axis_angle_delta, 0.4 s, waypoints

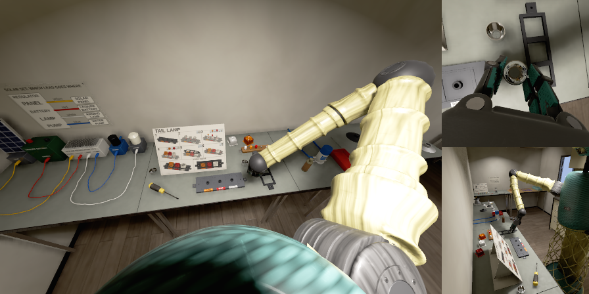R 514 -402 85, 35 -29 -89, -63 -78 1, 44. Base. Head -22 46. Camera 125 -30 806, 64 -26 -72, -37 -93 0

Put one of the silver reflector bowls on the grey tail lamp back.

position: 2.0 11.3 1.2; rotation: 0.06 0.01 1.00 8.4; gripper: 4.2
base: 0.0 0.0 0.0
